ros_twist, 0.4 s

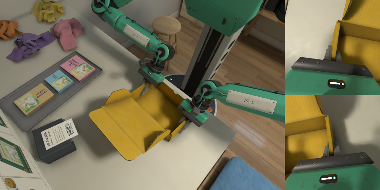R 492 -29 33, 57 -1 -82, -2 -100 0, 10. L 503 211 27, 56 -1 -83, -2 -100 0, 9. Base. Camera 841 288 710, -42 -37 -83, -71 70 5

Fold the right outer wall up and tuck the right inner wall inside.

right_twist: {linear: {x: 0.001, y: 0.001, z: -0.038}, angular: {x: 0.01, y: -0.01, z: 0.00}}
right_gripper: {position: 0.008}
left_twist: {linear: {x: 0.000, y: 0.000, z: 0.000}, angular: {x: 0.00, y: 0.00, z: 0.00}}
left_gripper: {position: 0.008}
cmd_vel: {linear: {x: 0.000, y: 0.000}, angular: {z: 0.000}}
